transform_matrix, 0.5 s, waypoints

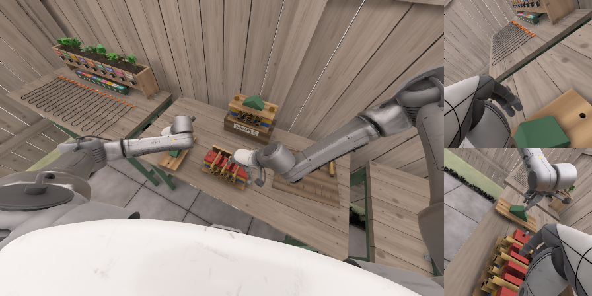R 417 -4 174, 3 -1 -100, 42 91 0, 66, tips 9 -6 134, 16 106 136, 7 47 80, -11 43 71. L 558 372 94, 1 4 -100, -19 -98 -4, 63, tips 12 -11 134, 25 -91 135, 7 -90 136, -11 -43 71. Base. Camera 126 15 769, 54 11 -83, 19 -98 0
right matrix: -0.908 0.418 0.028 0.417 0.418 0.908 -0.013 -0.004 -0.031 0.000 -1.000 0.174; gripper: 0.066; thumb: 0.009 -0.006 0.134; index: 0.016 0.106 0.136; middle: 0.007 0.047 0.080; ring: -0.011 0.043 0.071
left matrix: 0.981 -0.193 0.006 0.558 -0.193 -0.980 0.040 0.372 -0.002 -0.041 -0.999 0.094; gripper: 0.063; thumb: 0.012 -0.011 0.134; index: 0.025 -0.091 0.135; middle: 0.007 -0.090 0.136; ring: -0.011 -0.043 0.071
base: 0.000 0.000 0.000

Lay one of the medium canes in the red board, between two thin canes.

right matrix: -0.852 0.523 0.021 0.430 0.523 0.852 -0.010 -0.033 -0.023 0.003 -1.000 0.174; gripper: 0.058; thumb: 0.011 0.000 0.134; index: 0.016 0.098 0.135; middle: 0.007 0.047 0.079; ring: -0.011 0.044 0.070
left matrix: 0.981 -0.193 0.006 0.558 -0.193 -0.980 0.042 0.372 -0.002 -0.042 -0.999 0.094; middle: 0.007 -0.091 0.135
